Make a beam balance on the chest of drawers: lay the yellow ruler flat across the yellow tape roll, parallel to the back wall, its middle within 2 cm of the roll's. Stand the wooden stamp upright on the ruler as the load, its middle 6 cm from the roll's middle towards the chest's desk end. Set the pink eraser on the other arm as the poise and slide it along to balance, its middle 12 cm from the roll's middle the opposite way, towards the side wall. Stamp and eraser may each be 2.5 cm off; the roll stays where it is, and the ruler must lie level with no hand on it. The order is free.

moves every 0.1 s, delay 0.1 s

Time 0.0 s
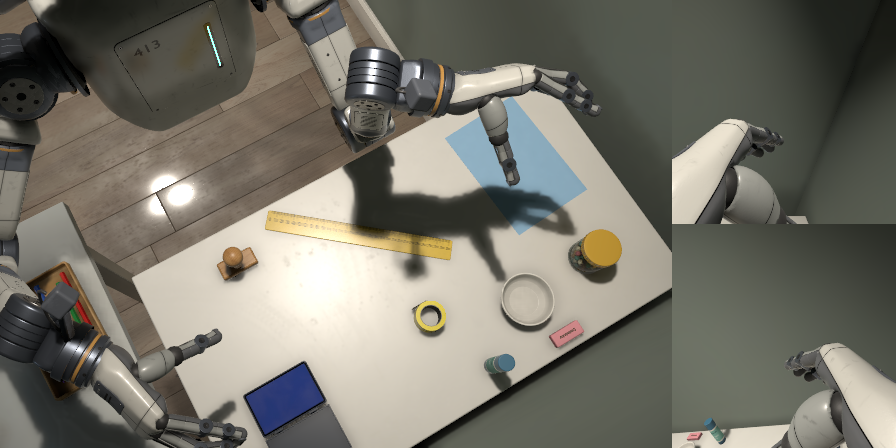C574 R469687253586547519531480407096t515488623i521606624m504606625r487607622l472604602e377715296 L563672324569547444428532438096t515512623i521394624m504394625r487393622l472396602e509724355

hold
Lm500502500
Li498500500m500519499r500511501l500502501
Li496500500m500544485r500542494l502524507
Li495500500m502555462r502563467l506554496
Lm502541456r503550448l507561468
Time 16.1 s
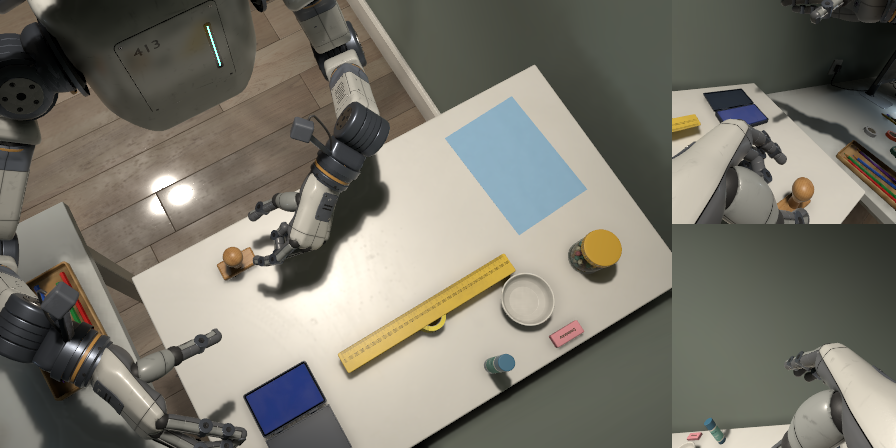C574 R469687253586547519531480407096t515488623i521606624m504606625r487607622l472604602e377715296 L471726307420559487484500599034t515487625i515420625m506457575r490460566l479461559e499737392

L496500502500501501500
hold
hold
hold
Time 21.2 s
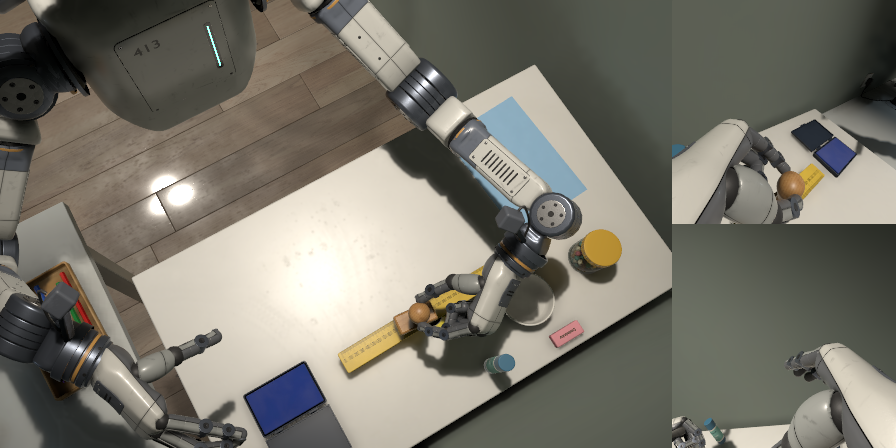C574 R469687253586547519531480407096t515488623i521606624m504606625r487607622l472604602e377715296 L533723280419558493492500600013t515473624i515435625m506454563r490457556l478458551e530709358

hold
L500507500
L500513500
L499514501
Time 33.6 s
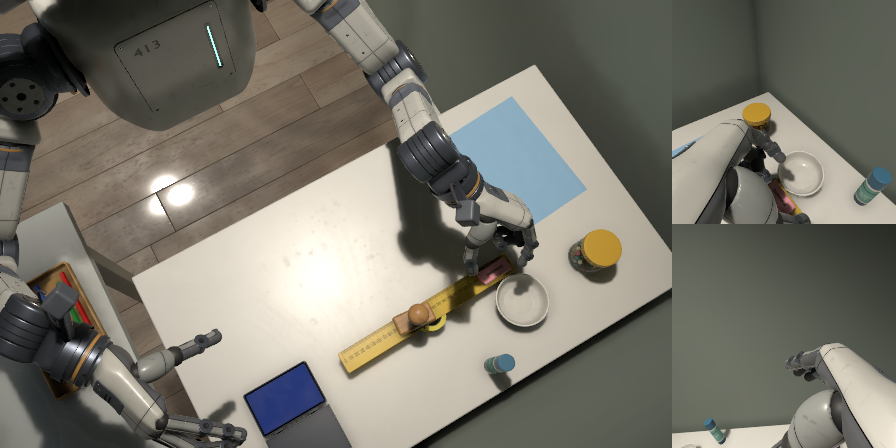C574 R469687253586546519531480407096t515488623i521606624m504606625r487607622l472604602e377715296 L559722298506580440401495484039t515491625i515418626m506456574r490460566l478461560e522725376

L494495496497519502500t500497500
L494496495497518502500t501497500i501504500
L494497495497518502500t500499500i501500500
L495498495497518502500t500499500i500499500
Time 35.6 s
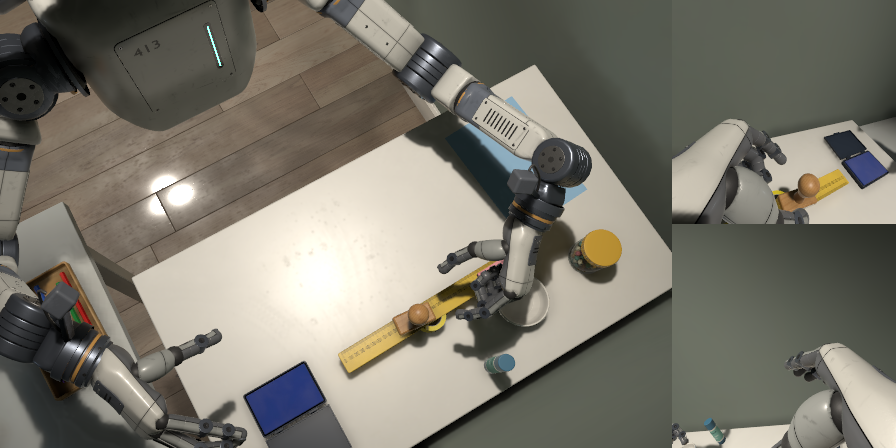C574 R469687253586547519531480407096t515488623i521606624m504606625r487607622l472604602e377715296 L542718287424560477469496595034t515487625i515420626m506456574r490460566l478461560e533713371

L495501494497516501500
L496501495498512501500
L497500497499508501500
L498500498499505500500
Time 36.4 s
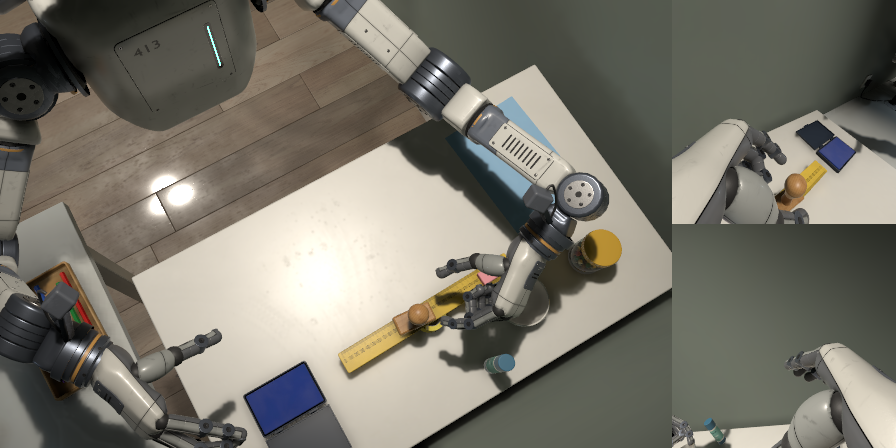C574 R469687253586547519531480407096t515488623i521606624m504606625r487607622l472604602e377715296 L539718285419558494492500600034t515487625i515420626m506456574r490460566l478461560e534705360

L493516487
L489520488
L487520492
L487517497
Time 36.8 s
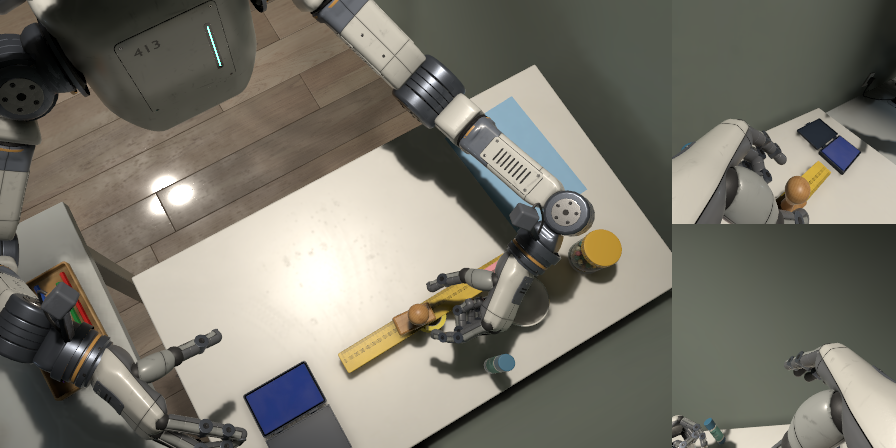C574 R469687253586547519531480407096t515488623i521606624m504606625r487607622l472604602e377715296 L536725281419558494492500600034t515487625i515420626m506456574r490460566l478461560e532706358

L488512498
L493507499
hold
hold
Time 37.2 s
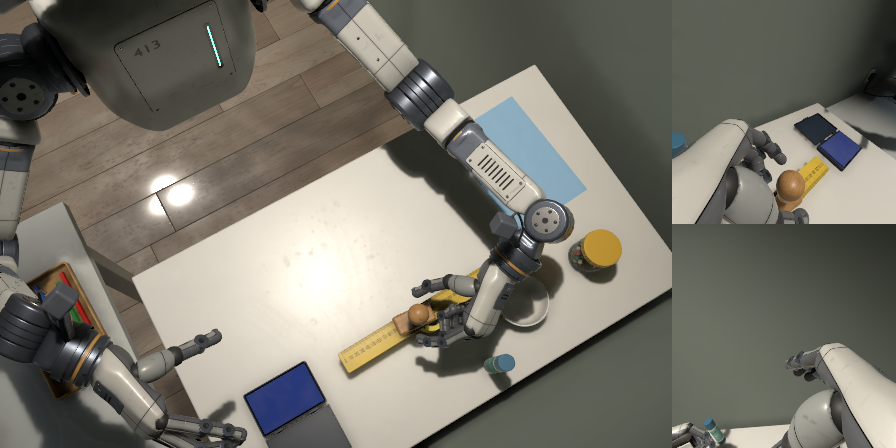C574 R469687253586547519531480407096t515488623i521606624m504606625r487607622l472604602e377715296 L532729280419558493492500600034t515487625i515420626m506456574r490460566l478461560e529710359

hold
Lt500495500i500505500
hold
Lt500495500i500505500
Lt500496500i500506500
Lt500496500i500506500
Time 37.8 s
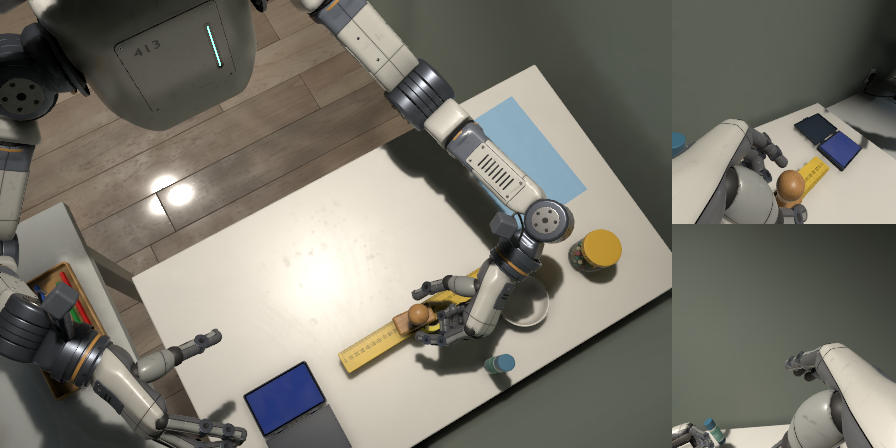C574 R469687253586547519531480407096t515488623i521606624m504606625r487607622l472604602e377715296 L532729280419558493492500600027t515482625i515424626m506456574r490460566l478461560e529710359

Lt500496500i500506500
Lt500495500i500506500
Lt500495500i500506500
Lt500495500i500506500
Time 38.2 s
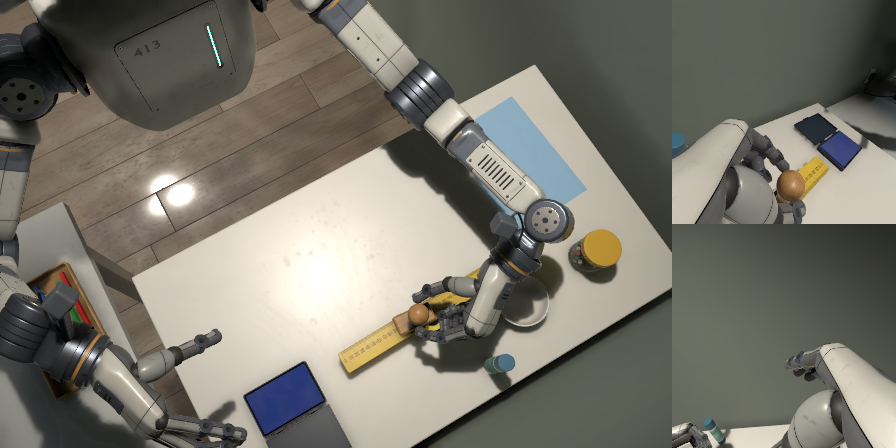C574 R469687253586547519531480407096t515488623i521606624m504606625r487607622l472604602e377715296 L532729280419558493492500600019t515477625i515432626m506456574r490460566l478461560e529710359

Lt500496499i500504499
Lt500490498i501510497m500500498r500499498l501500498
Lt501484496i502515495m500500497r500500497
L497499499t501483495i502516495m500500497r500500497l501500497
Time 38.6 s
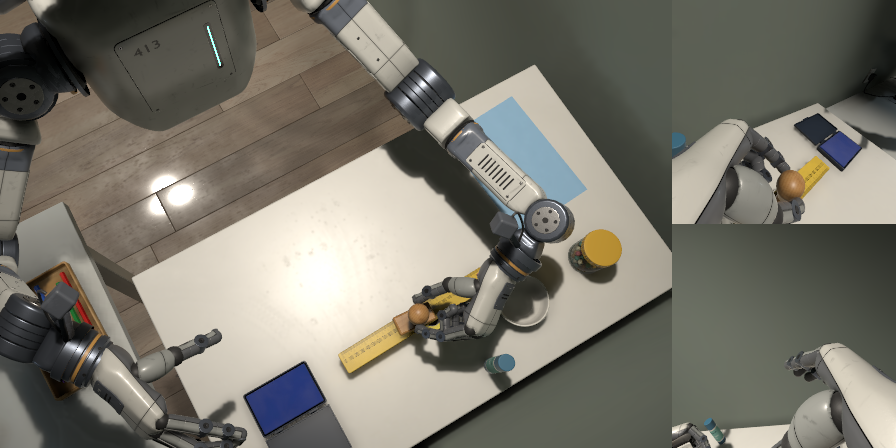C574 R469687253586547519531480407096t515488623i521606624m504606625r487607622l472604602e377715296 L532729280419558493492500600016t515476625i515434626m506456573r490460565l479461559e529710359

L493498497t501482495i502516495m500500497r500500497
L490498494i503516495m500500497r500500497l500500498
L489499493m500500497r500500497l500500498
L489500493m500500497r500500497l500500498
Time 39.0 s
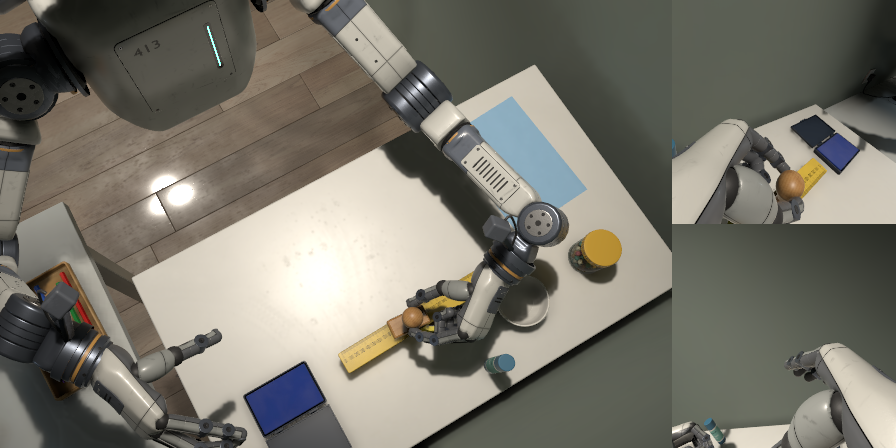C574 R469687253586547519531480407096t515488623i521606624m504606625r487607622l472604602e377715296 L529728278419558494492500600015t515475624i515435625m507456569r490460561l479461556e528711358

L490502494
L493502496t501491498i501509498r500500499
Lt501500500i499500500m500500502r500500501l500500501
Lt500502500i500498500m500500502
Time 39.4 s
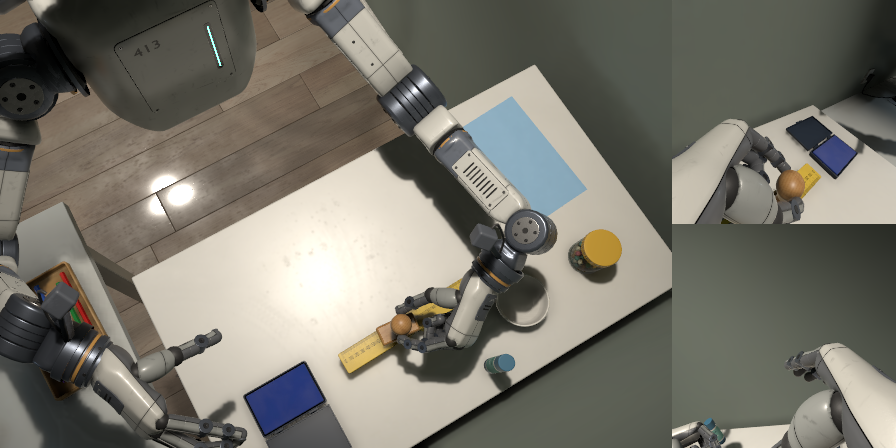C574 R469687253586547519531480407096t515488623i521606624m504606625r487607622l472604602e377715296 L526729276419558494492500600015t515475624i516434626m507456567r491460559l479461554e527712357

L500500500t500504500i500496500
Lt500510500i501489500m500500502r500500502l500500502
Lt500512500i500487500m500500502
Lt500507500i500491500m500500504r500500502l500500503
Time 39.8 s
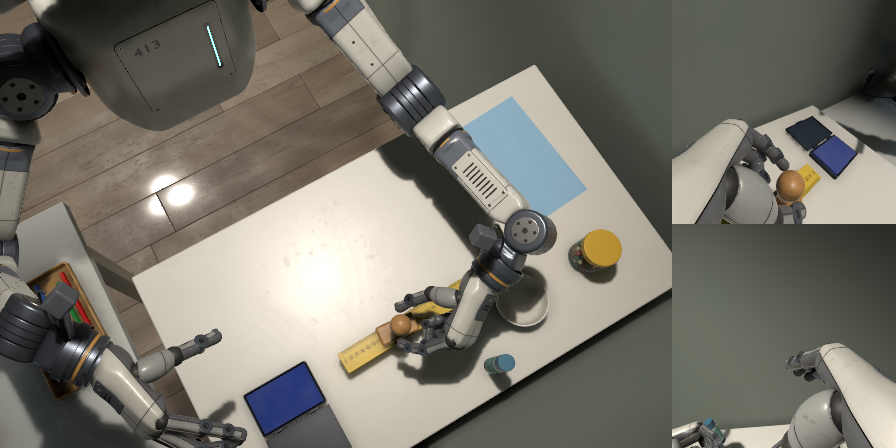C574 R469687253586547519531480407096t515488623i521606624m504606625r487607622l472604602e377715296 L526729276419558494492500600026t515482625i516426626m507456569r491460561l479461556e527712357

Lm500500504r500500502
Lr500500502
Lr500500502l500500502
Li499500500r500500502
hold
Lr499500502
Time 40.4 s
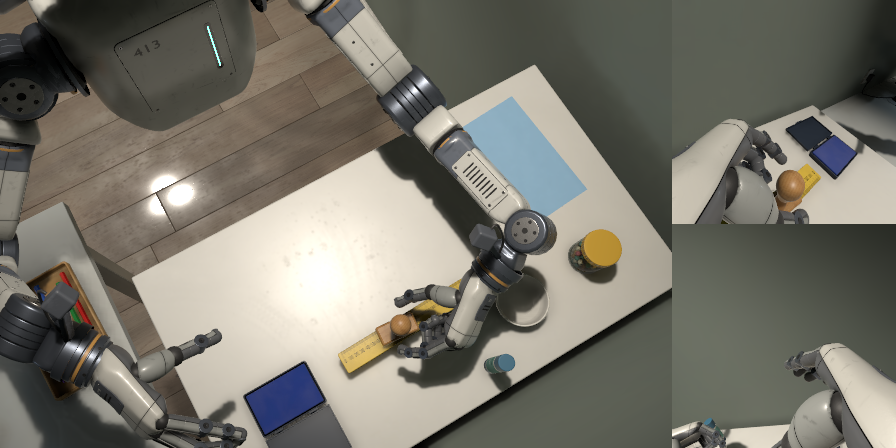C574 R469687253586547519531480407096t515488623i521606624m504606625r487607622l472604602e377715296 L526729276419558494492500600034t515487624i515420626m507456574r491460565l478461560e527712357

Ll501500500
hold
L504494500
L512483501
L519472508t500509500i500491500
L522465520
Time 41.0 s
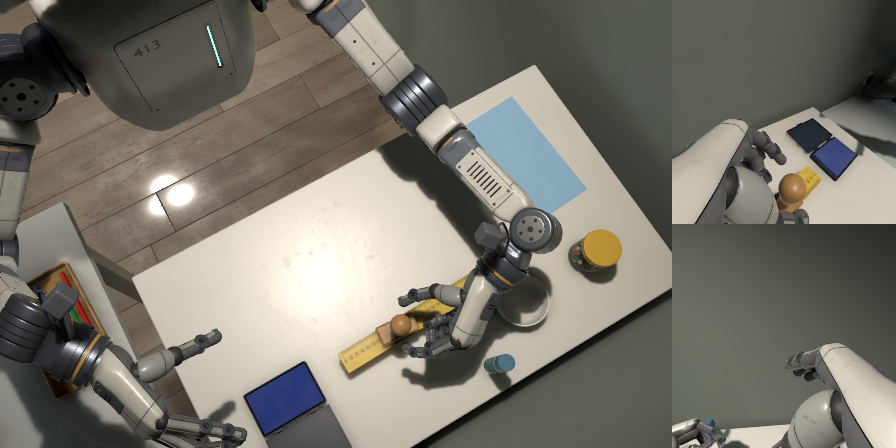C574 R469687253586547519531480407096t515488623i521606624m504606625r487607622l472604602e377715296 L528726276419558494492500600034t515487624i515420626m507456574r490460566l479461560e528710357

L520465531t500507500
L517466540
L513471542
L511475539
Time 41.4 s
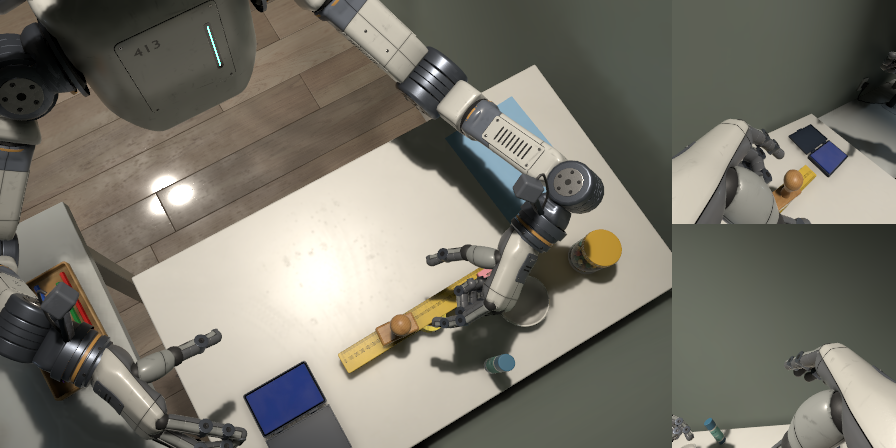C574 R469687253586546519531480407096t515488623i521606624m504606625r487607622l472604602e377715296 L536711289419558493492501600047t515496625i515411626m507456574r490460566l479461560e534707364

L509479533
L507484525e509495517
L504491515501501501500e507495512
hold
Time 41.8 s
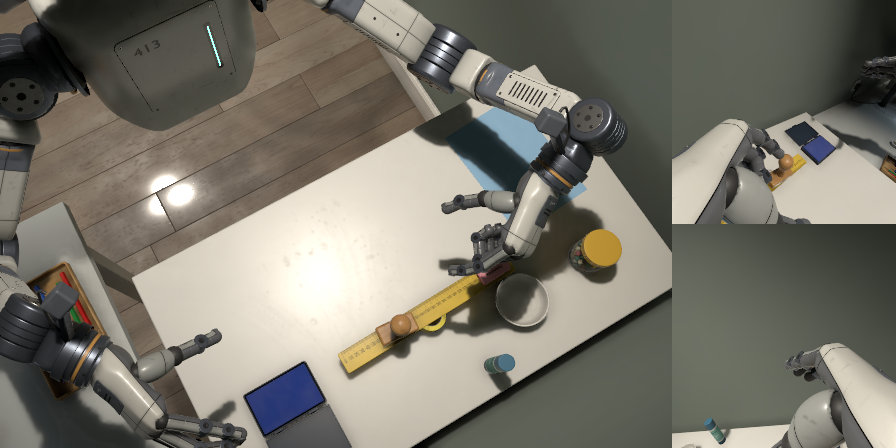C574 R469687253586546519531480407096t515488623i521606624m504606625r487607622l472604602e377715296 L540701303419558493492501600047t515496625i515411626m507456574r490460566l479461560e538707373

hold
L500500499500500500500
hold
L500500500
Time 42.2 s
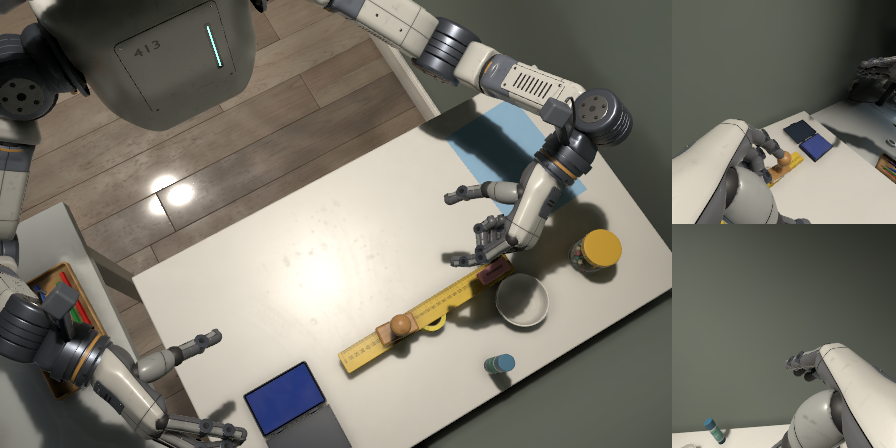C574 R469687253586547519531480407096t515488623i521606624m504606625r487607622l472604602e377715296 L540700305419558494492500600047t515496625i515411626m507456574r490460566l479461560e539706374

hold
hold
hold
hold
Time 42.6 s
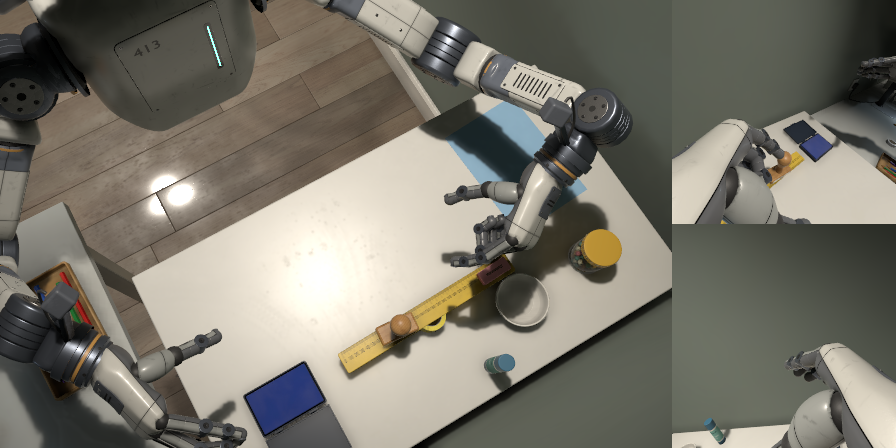C574 R469687253586547519531480407096t515488623i521606624m504606625r487607622l472604602e377715296 L540700305419558494492500600047t515496625i515411626m507456574r490460566l479461560e539706374

hold
hold
hold
hold
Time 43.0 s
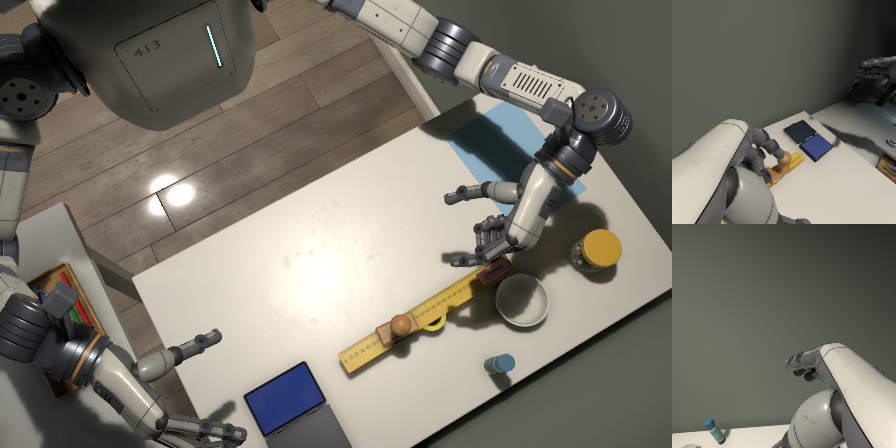C574 R469687253586547519531480407096t515488623i521606624m504606625r487607622l472604602e377715296 L540700305419558494492500600047t515496625i515411626m507456574r490460566l479461560e539706374

done
